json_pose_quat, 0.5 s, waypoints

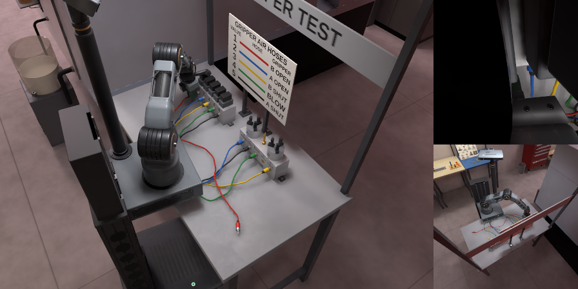R 349 458 58, 16 3 -99, 16 -99 -1, 16. Base. Camera -85 -848 1227, 26 61 -75, 92 -40 0
{"arm": {"position": [0.349, 0.458, 0.058], "rotation": [0.009, -0.994, -0.080, -0.080], "gripper": 0.016}, "base": [0.000, 0.000, 0.000]}

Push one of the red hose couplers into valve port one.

{"arm": {"position": [0.365, 0.461, 0.058], "rotation": [0.012, -0.993, -0.080, -0.087], "gripper": 0.000}, "base": [0.000, 0.000, 0.001]}
